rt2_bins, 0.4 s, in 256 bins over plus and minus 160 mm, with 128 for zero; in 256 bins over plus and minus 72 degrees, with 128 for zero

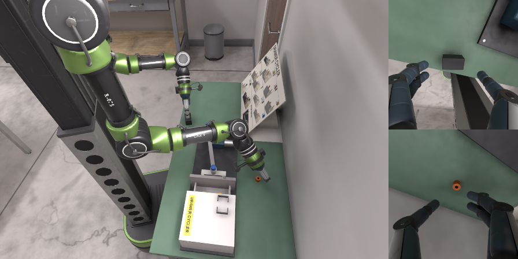R 502 -264 65, 34 -3 -94, -23 97 -12, 52, tips 0 -35 145, 12 34 147, -12 33 146. L 277 144 79, -3 -10 -99, -10 -99 11, 92, tips 0 55 145, 12 -54 147, -12 -54 147. Base. Camera 224 -687 901, 6 64 -76, 98 -18 -8

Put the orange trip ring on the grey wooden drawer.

0 130 129 109 130 149 128 178 128 134 128 128 122 128 128 122 129 128 128 128 128 128 128 68 128 128 128 128 128 128 128 128 128 128 128 128
